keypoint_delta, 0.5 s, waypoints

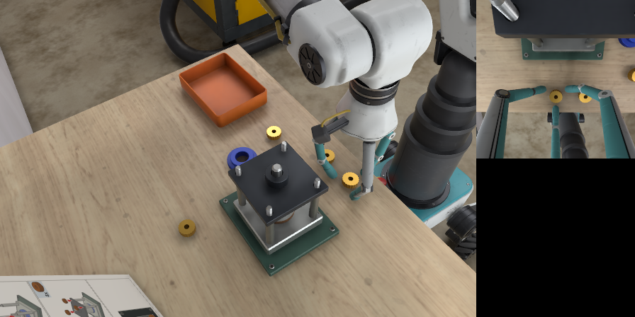R 148 582 396, 1 100 0, -2 0 100, 47, tips 0 -30 199, 26 15 199, -26 15 199. Camera 594, -6 79 61, 100 8 0

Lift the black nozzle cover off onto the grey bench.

R481411490500500496500500505t500500500i500500500m500500500
